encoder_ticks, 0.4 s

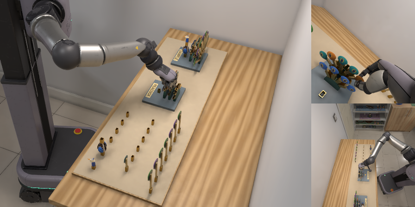R joints 111 66 58 111 -122 -56 84, 537 -233 111, 6 16 -99, 92 -39 0, 3, tips 13 28 104, 14 50 105, 6 37 53, -9 34 50. Torso joints 767. Base. Camera 447 -1345 1015, 3 74 -67, 100 1 6
3312,2796,2711,3313,655,1411,3004,3,13,28,104,14,50,105,6,37,53,-9,34,50,767,0,0,2048

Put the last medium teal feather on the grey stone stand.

3346,2828,2714,3322,688,1393,2957,8,14,25,104,14,54,105,6,37,58,-9,34,54,767,0,0,2048
